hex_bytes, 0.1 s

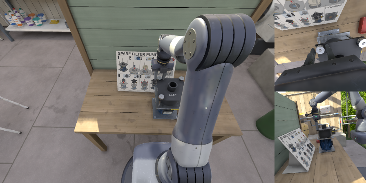R 131 545 496, -1 100 -2, 100 1 9, 36. Base. Camera 799, 0 81 59, 100 0 0

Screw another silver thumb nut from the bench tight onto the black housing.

8008008007FE809520AC3800800800
